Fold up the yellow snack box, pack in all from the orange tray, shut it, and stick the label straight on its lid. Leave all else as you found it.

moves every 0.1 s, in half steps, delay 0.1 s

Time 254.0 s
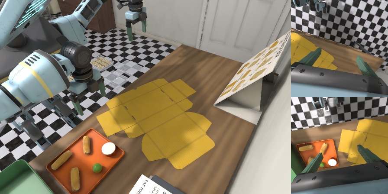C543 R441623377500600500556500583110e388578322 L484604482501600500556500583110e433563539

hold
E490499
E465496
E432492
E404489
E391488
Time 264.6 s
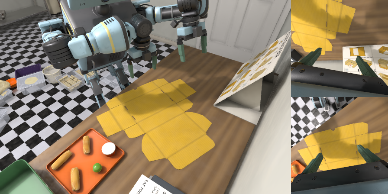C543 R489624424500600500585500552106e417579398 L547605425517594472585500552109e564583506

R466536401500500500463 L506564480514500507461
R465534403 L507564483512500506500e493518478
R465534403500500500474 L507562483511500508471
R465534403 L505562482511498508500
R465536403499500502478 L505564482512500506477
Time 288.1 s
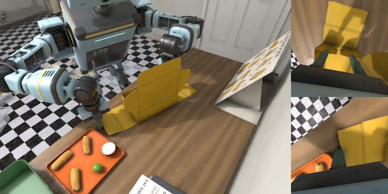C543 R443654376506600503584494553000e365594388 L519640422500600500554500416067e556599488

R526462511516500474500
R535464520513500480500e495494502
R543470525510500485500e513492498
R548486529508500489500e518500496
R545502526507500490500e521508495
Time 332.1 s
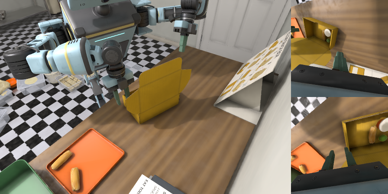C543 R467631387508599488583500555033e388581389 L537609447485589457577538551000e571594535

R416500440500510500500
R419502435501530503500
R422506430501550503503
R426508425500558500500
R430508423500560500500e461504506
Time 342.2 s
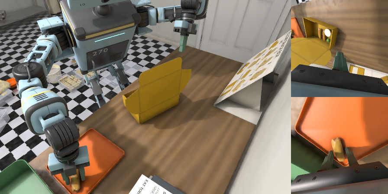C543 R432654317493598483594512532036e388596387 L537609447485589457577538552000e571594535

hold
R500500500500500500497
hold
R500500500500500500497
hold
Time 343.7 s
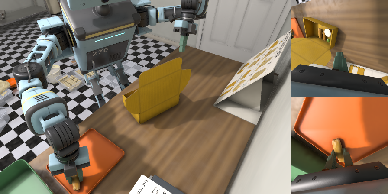C543 R432654317493598483594512532023e388597387 L537609447485589457577538552000e571594535

R517420545499496497500
R528450576502490496500
R532470591503488495500
R532480598505488494500
R534484599505488494500e469484504
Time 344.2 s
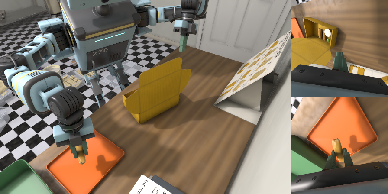C543 R438637335497599483592509539023e377588387 L537609447485589457577538551000e571594535

R536484600505488496500
R536484600505490496500
R536484600503490495500
R540484600504488493500
R547486597505488494500
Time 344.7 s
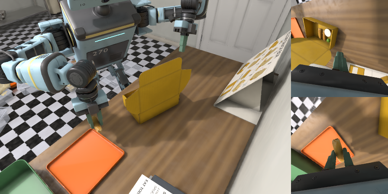C543 R447633362503599485587504549023e371585388 L537609447485589457577538552000e571594535

R558488589505490496500e534486500
R568492581504492497500e552484500
R578496570e572488501
R586502560e581494504
R590504552e589492510
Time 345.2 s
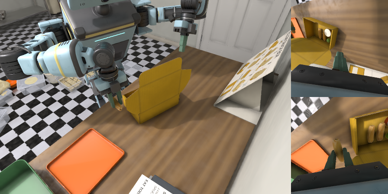C543 R465630384507599488584501555023e382581388 L537609447485589457577538552000e571594535

R591506545
R584522537
R567546531
R536574517
R512592504
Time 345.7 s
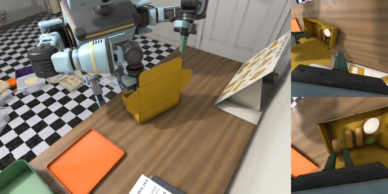C543 R487638395507599489584501555023e406583392 L537609447485589457577538552000e571594535

R500584500
R497564501499500497511
R498534499
R498512499
R500502500
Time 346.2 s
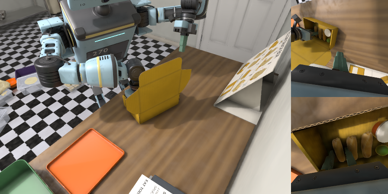C543 R487655395508599488584500555034e407593391 L537609447485589457577538552000e571594535

hold
hold
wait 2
R499464502500500500497 L490514493504500505500
R500426504e500456504 L481528484508498506500
R501406507500500500493 L476534481510498507500
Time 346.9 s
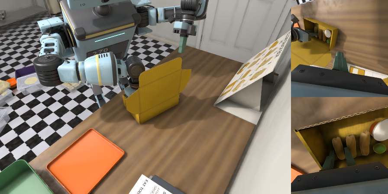C543 R487649395508599488584500555031e407592391 L535611446483590459576538553000e571594534

R504400509499500502487 L476534481509500509500
R505394507 L476532481509498509500
R507394504498500499495 L478532482509498509500
R507394495497500496500 L476532481509498509500
R509396491496500495496e505444521 L476532481507498508500
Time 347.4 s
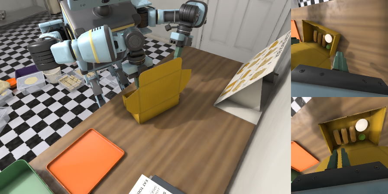C543 R488621397509599487584500555013e408577394 L529620441476591467572539557000e571598526

R510396489491500495500 L476532481508498506500
R510394489491500495493 L478532482510498507500
R511396488493500496500 L478532482509498509500
R515402481493500496500 L479532480509500509500
R528436458495500497500 L478532482507500508500
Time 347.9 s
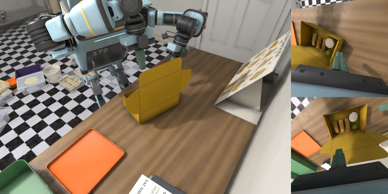C543 R491592394513597480584500555000e410563401 L523629435470592474568540562000e569601518

R540472437496500498500 L478530482507498508500
R528494454 L488520489
R511502483 L496506495
R501502498 L497498501500500500500
hold
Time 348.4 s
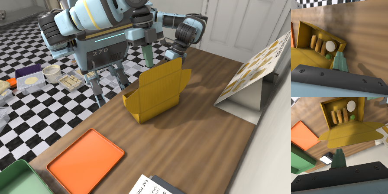C543 R498585385514597479584500555000e419560407 L519635432466591478566540564000e568604512

L501502498
R500508500 L497516496
R499512502 L491528495
R498514499 L491528495
R498514499 L496522498
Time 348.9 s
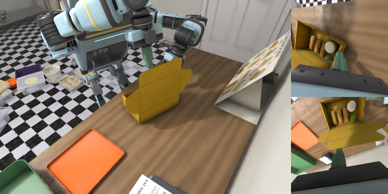C543 R497587385514597478584501555000e418561406 L518638431466591478566540564000e567606512

R500512500 L500514500
R498510504
R489510517504500502500
R479512532507500504500
R475518539507500504500
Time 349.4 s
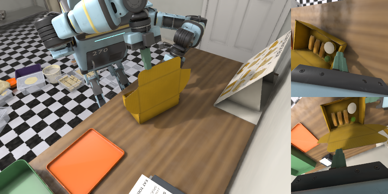C543 R495589387513597480584500555000e416562404 L518640431466591477565541564000e567607512

R477524535504500505500
R487522520
R497518505
hold
R501510498
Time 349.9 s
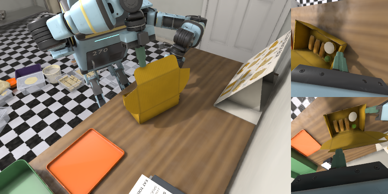C543 R491592394512598482584500555000e412562402 L518640431466591477565541564000e567607512

hold
R500508500504500502500
R496518507511500506500
R489530517515500510500
R486544522516500513500
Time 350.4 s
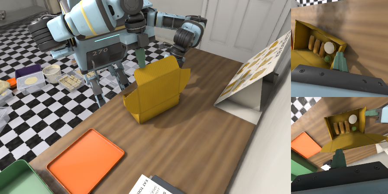C543 R490594395509599487584500555000e412563402 L518640431466591477565541564000e567607512

R486550522517500511500e498520490
R490556515515500510500
R497560505511500508500
R506556492507500504500
R507546490
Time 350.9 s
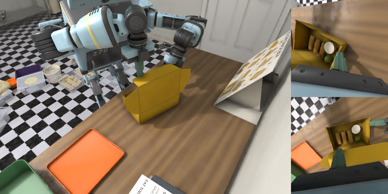C543 R488608399500600499584500555000e413570399 L518640431465591477565541564000e567607512

R484520523
R456494554500500500511
R433480524
R423476475502500501524 L504502502503500499510
R424474447e430492484 L516464504506502492509e499470493
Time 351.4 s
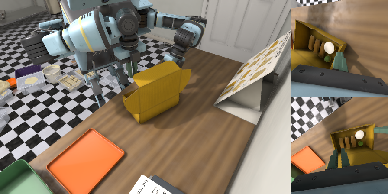C543 R475608402500600500584500555024e400572394 L518640431465591478565540564000e567607512

R438472436501500503521e442490490 L531420505508506484528e499444481
R465472425499500502500 L543400504513512475500e489430465
R492476412500500500526 L550404499518516465540e478424448
R509478405 L555406490521520459526
R519484408 L558408485520518461524e460394452
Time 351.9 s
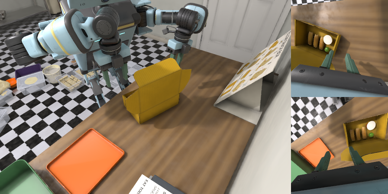C543 R467602382500600501584499555064e394570393 L528618432485598491578517560045e565593505

R531492419 L554422470515510476500e459396467
R543498430497500501500 L551436454506504489500e458418472
R550512456497512501500 L549460440e458448464
R551526493499528502500 L550480427e453476446
R544542516499532502500 L536500422500492500500
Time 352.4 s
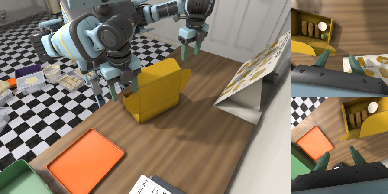C543 R477602365499600501587500549064e411570398 L542601420499600501583500555062e554570494

R523568521500516500500 L504516428500474500503
R504574518500500500500 L479542444501466498500
R498544508 L473576474
L480582499500498500500
L492548507
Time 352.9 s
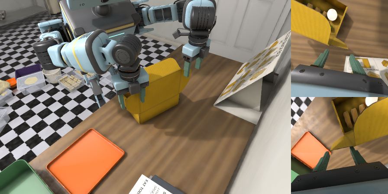C543 R481615369499600501591501540064e412577396 L541612407500600502573499568065e545574480

hold
hold
hold
R500500500
hold
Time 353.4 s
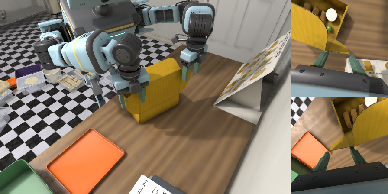C543 R482615369499600501591501541064e412577396 L541615407499600502573500568065e547577481

L502500501
hold
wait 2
R502500510 L493500505498498499500
R501500519498502499500 L485500508
R506500519 L482498504
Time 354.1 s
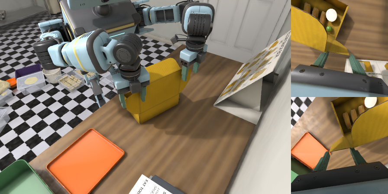C543 R482615371499600501592501540064e411577396 L539615408500600501573500569065e548577482

R509500514500498500500 L483498498500502500500e495492497
R507500508 L490500497
hold
hold
hold
R503500504503504499500 L496500500501496503500
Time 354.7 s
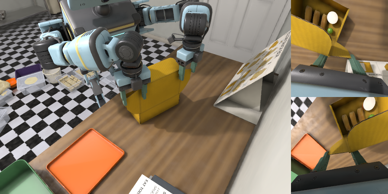C543 R483615373499600500591501541065e412577396 L537615408500600501573499568066e547576482

R503500508503510499500 L493500501501490503500
R500500509504518500500 L492500503503482504500
R499500511506528501500 L490500506503472506500
R500502513508538502500 L487502507505464507500
R498502517509542500500 L486502509505458507500
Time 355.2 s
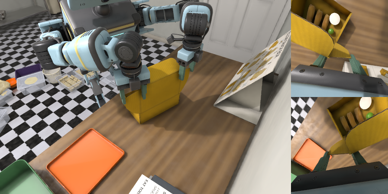C543 R482615374498600503596501528065e411577396 L537615409497600503563499578066e548576482

R499502520512548499500 L482502509504452509500
R501502521512554499500 L480502508503446511500e510500512
R504502522513558498500 L478502507502442513500e511498513
R506502523513558496500 L477502506502442514500e515504515
R510502523514556494500 L472504501501444516497e515502519
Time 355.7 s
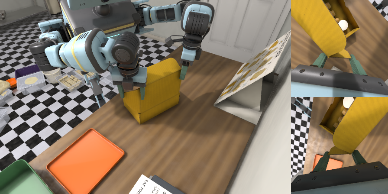C543 R481615379501599513598501481065e408578394 L533615412488599504521499598066e550576485

R514502525515554492500e475502492 L471504499501446516500e514504516
R520504526514546491500 L468502492499454515500
R525504526514534491500 L464502486496466516496
R532502526512514490500 L463502481496486516509
R536502526509498491500 L462502478495502513500
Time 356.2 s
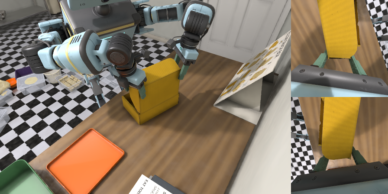C543 R484615384514597521579502439066e403579392 L527615412475597495474499597064e553578489

R525502517505494494500 L474502484496506507500
R502502501503498499509 L497502496499502502510
R468500474495506504500 L534502518504494493508
R440498451489512508496 L569500536505488487491
R428496444496516503500 L581496544500484496500e536496557
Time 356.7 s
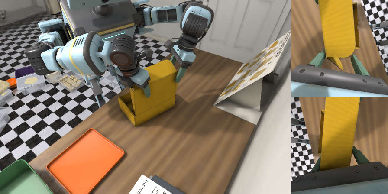C543 R484616384516596522578501437074e401579391 L527616412473596494472499596069e555579491

R433496447506516492479 L576494540495484509481e537502562
R462498447510512489500 L566496512495488513500
R492498446509508491500 L550498486496492512500
R504502466 L529502483
hold
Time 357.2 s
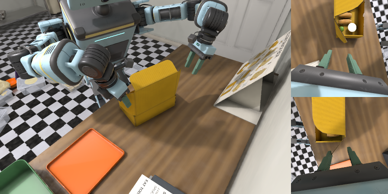C543 R473615370524594524571500429049e392582389 L544615416468594488462499592048e560580498

R500500500 L500498500
R500498500
hold
hold
hold
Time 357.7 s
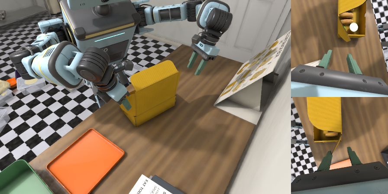C543 R473615369524594524570501429049e393582389 L545615415468594487462499592048e559580497

L498500499
hold
hold
hold
R493500474502498501500 L484500478502498501500
R488500453505496503500 L470500457503496504500
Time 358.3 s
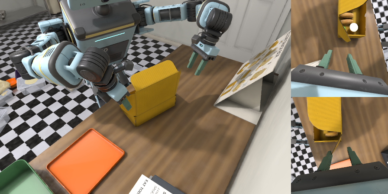C543 R473615367524594525571501429049e394582389 L544615414468594488461499592048e558580495

R490502463 L477500466
hold
L501498503500500500500
hold
hold
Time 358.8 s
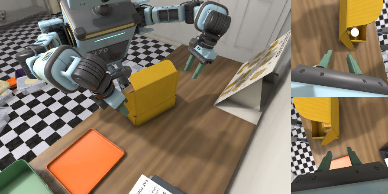C543 R472615362522594527572503430049e398582390 L541614410467594488460497592048e555580491

R510500519498500499500 L488502496498500499500
R521500542496500498500 L476502499
R522498548 L463500501498500499500
R519498541 L455498499
R520500535 L454498497
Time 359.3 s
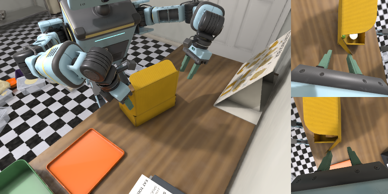C543 R475615370523594525571501430049e396582390 L534615409467594487460499592048e556580491

R520500531e505494503 L458500494
R525500526e512492504 L464500488e488490489
R525500522 L467500485500498500500
R514500512 L480500490
R506500505 L491500495500500500500
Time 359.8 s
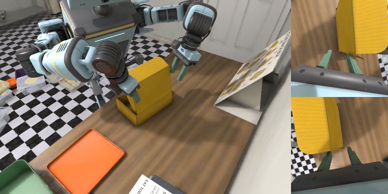C543 R481615378523594525572501430049e398581391 L524614407468594487460499592048e553578488

hold
R502500501
hold
hold
R489502474499492497500 L535502511498488499500
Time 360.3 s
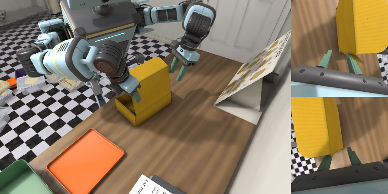C543 R481615378523594525572502430049e399581391 L524614406468594488460498592048e553578488

R475502449499484497505 L568502526496478498511
R459502445500486500500 L562502546497490496500
R452502462497488501511 L529500556502510492514
R459502483491482504500 L498500538506534485500
R477502506486472509512 L480500517507550479509e482484477
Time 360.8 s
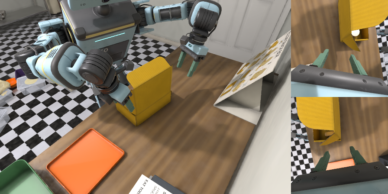C543 R472615367519595525581499442064e396582390 L534615417474596488463501593068e559579498

R496502521480464512500 L475502505507556474500e472476463
R509502527479464514500 L477502501507554474500e471480465
R508500520486478509500 L484500501506534485500
hold
hold
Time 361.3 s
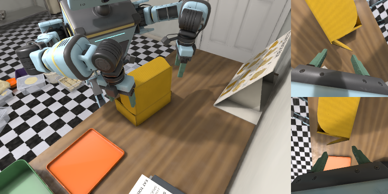C543 R472616372506599515593500462076e399579391 L529615418489599500499500600077e554575491

hold
R508500515500504496500 L484502505496506498500
R516502531500508491500 L469502507493512496500
R519502533499496493500 L469500499496516495500
R518502525499480497500 L477500492499518497500
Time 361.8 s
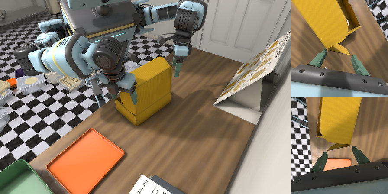C543 R474616376510598515592497460076e397579391 L525615418491600498505503600077e554575491

R515502515500480500500 L487500491500514500500
R508500506502488501500 L494500495
R503498504500494500500 L496500498500502500500
R499500502
hold
